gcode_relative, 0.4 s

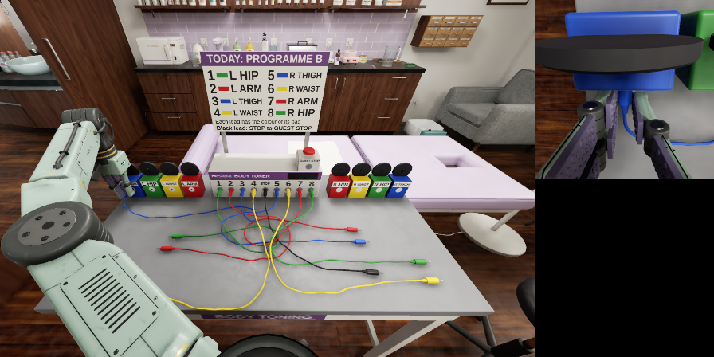R 738 478 55, 2 4 -100, -3 -100 -4, 13. Base. Head 0 39. Camera 242 0 511, 78 0 -63, 0 -100 0

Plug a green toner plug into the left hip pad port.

G91 G1 X-1.0 Y-0.9 Z1.2 A0.0 B0.0 C0.0 S26.7
M100 (base) -0.3 -0.1 0.0
